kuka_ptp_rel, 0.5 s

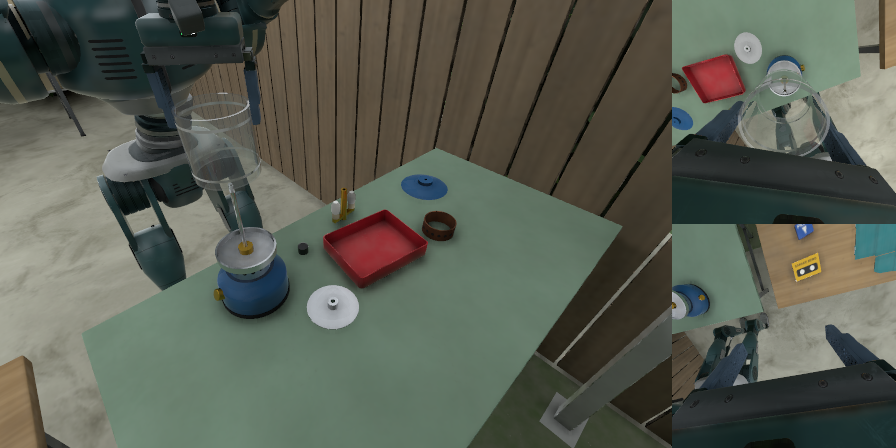R joints 154 -12 118 104 30 75 114, 323 -447 453, 0 0 -100, 0 -100 0, 110. L joints 117 12 -95 91 116 -90 43, 406 -14 388, -1 0 -100, -57 -82 0, 104. Torso joints 435. Base. Camera 858 -179 570, -58 50 -65, 65 76 0

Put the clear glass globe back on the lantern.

R: PTP_REL {A1 -0.08, A2 0.21, A3 -0.01, A4 -0.11, A5 -0.01, A6 -0.05, A7 -0.04}
L: PTP_REL {A1 -0.95, A2 -0.75, A3 -0.53, A4 0.03, A5 -0.88, A6 0.95, A7 0.48}
L: GRIP(97.8)
